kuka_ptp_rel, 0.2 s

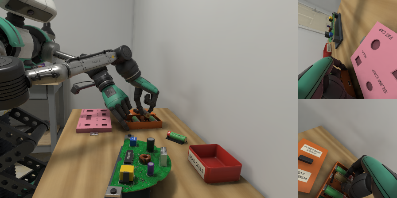R joints 73 62 -54 110 57 -72 37, 586 -245 852, -1 -1 -100, 99 12 -1, 4, tips 15 34 124, 16 61 125, 7 45 63, -10 43 56, -22 42 50. L joints 89 -6 -86 81 43 -57 2, 506 -259 813, 48 5 -88, -14 99 -1, 58, tips 15 6 125, 14 -89 126, 6 -45 63, -10 -43 56, -22 -41 51. Torso joints 150. Base. Camera 437 -944 1071, 22 95 -23, 98 -21 6

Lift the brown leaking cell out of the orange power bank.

R: PTP_REL {A1 2.59, A2 -0.72, A3 1.56, A4 -1.77, A5 2.40, A6 -2.72, A7 -2.25}
R: GRIP(0.0)
R: SET_thumb({thumb_x -0.8, thumb_y -5.6, thumb_z 3.3})
R: SET_index({index_x -0.7, index_y 4.6, index_z 3.3})
L: GRIP(43.9)
L: SET_thumb({thumb_x -1.9, thumb_y 30.0, thumb_z -0.6})
L: SET_index({index_x -3.0, index_y -30.7, index_z 5.1})
